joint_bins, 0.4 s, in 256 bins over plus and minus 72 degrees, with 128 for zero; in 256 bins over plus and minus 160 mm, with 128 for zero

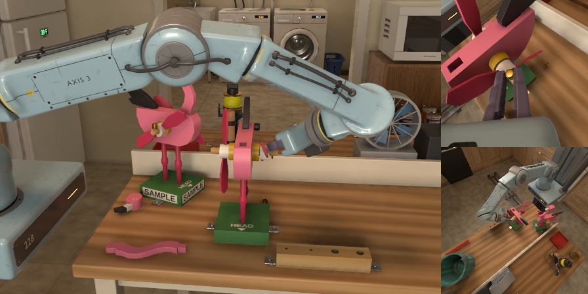R joints 0 68 14 49 -29 141 -12, 612 158 199, -73 47 -50, 54 84 0, 11. Torso joints 579. Base. Camera 597 -675 518, -11 92 -37, 99 12 -1

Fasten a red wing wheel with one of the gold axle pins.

128 128 128 128 128 128 128 83 128 128 128 128
